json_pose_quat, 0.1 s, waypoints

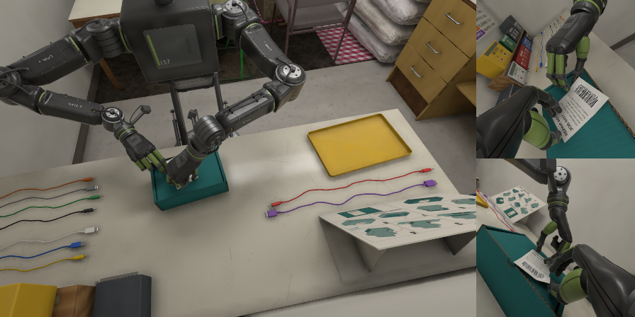R 450 -105 91, 48 33 -81, 66 47 58, 14, tips 16 36 122, 24 65 125, 7 64 125, -10 41 66, -21 40 59. L 500 -32 89, 2 -1 -100, -23 97 -2, 26, tips 4 -25 123, 24 -66 125, 7 -66 125, -10 -41 66, -21 -39 60. Base. Camera 870 105 755, -52 5 -85, 17 98 -5
{"right": {"position": [0.450, -0.105, 0.091], "rotation": [0.144, 0.440, 0.845, 0.270], "gripper": 0.014, "thumb": [0.016, 0.036, 0.122], "index": [0.024, 0.065, 0.125], "middle": [0.007, 0.064, 0.125], "ring": [-0.010, 0.041, 0.066], "little": [-0.021, 0.040, 0.059]}, "left": {"position": [0.500, -0.032, 0.089], "rotation": [0.007, -0.116, 0.993, -0.007], "gripper": 0.026, "thumb": [0.004, -0.025, 0.123], "index": [0.024, -0.066, 0.125], "middle": [0.007, -0.066, 0.125], "ring": [-0.010, -0.041, 0.066], "little": [-0.021, -0.039, 0.060]}, "base": [0.000, 0.000, 0.000]}

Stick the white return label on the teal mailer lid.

{"right": {"position": [0.451, -0.106, 0.086], "rotation": [0.146, 0.443, 0.842, 0.272], "gripper": 0.029, "thumb": [0.014, 0.019, 0.125], "index": [0.024, 0.064, 0.125]}, "left": {"position": [0.465, -0.033, 0.081], "rotation": [0.000, -0.116, 0.993, -0.002], "thumb": [0.018, -0.026, 0.125], "index": [0.024, -0.066, 0.126], "middle": [0.006, -0.068, 0.126], "little": [-0.021, -0.039, 0.059]}}
